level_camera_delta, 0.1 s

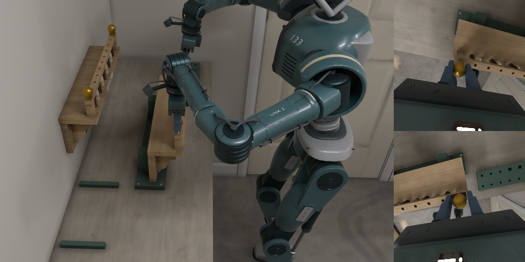R -33 853 1419, -18 98 0, 3 0 100, 36. L -42 837 1028, 0 100 -1, 3 1 100, 27. Base. Camera 1094, 1 64 77, 100 -2 0

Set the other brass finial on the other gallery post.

R500500500 L500509500500501499473 B500500500
